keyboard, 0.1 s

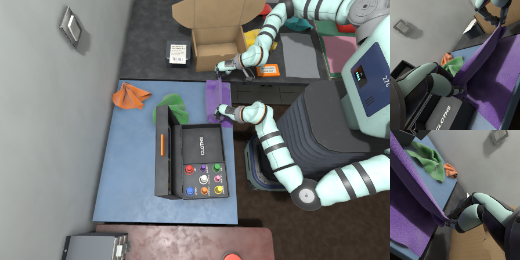R 124 799 609, -20 97 16, -98 -21 6, 0, tips 12 27 104, 18 36 103, 5 33 102. L 120 798 400, -21 97 10, 88 23 -41, 0, tips 15 -33 105, 18 -42 106, 2 -38 106. Base. Camera 870, 2 92 39, 100 -2 0

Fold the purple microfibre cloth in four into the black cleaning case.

R> d5 f5 s1 j1 L> d5 f4 i1 j1
